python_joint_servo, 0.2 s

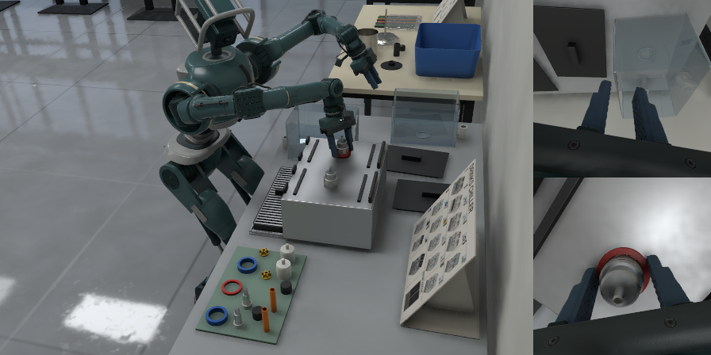R joints 111 14 -108 87 -84 81 96, 516 -40 176, 24 -12 -96, -43 -90 0, 55. L joints 122 70 -107 116 -101 82 45, 480 341 245, 49 13 -86, -2 99 14, 26. Torso joints 265. Base. Camera 1187 -1541 1158, -45 70 -55, 86 50 -7
right.servo_j([1.936, 0.237, -1.877, 1.513, -1.473, 1.413, 1.681])
right.gripper.move(0.055)
left.servo_j([2.129, 1.221, -1.861, 2.032, -1.758, 1.436, 0.784])
left.gripper.move(0.026)
torso.move(0.265)
base.move(0.000, 0.000, 0.000)

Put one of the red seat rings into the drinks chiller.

right.gripper.move(0.068)
